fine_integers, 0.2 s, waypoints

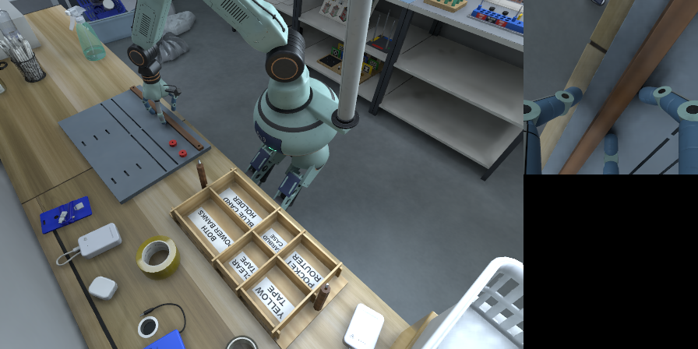R 272 -331 32, 0 0 -100, 100 3 0, 72, tips 0 -45 147, 38 22 147, -38 22 147. Base. Camera 604 620 810, -41 -47 -78, -75 66 0
27239,-33124,3176,-21839,-22583,28,7239,0,-4451,14654,3819,2239,14666,-3768,2235,14687,0,0,0

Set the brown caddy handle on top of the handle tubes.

27247,-33133,3187,-21839,-22587,28,4174,0,-2950,14954,2519,1439,14666,-2468,1435,14687,1,-1,0
